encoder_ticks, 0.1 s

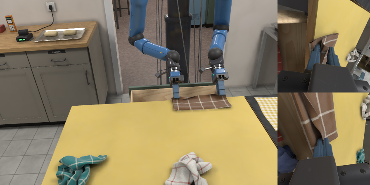R joints -39 -21 113 -36 -55 -40, 428 -75 824, 77 0 -64, 64 0 77, 2. L joints -20 -27 117 -23 -44 119, 428 153 826, 77 1 -64, 64 -1 77, 20. Torso joints 681. Base. Camera 1492 -210 1547, -84 -4 -54, -1 100 -7
1608,1813,3329,1636,1427,1595,2,1823,1744,3377,1792,1549,3405,20,681,0,0,2048

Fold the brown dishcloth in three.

1605,1811,3337,1631,1424,1596,28,1821,1740,3380,1785,1554,3412,28,681,0,0,2048
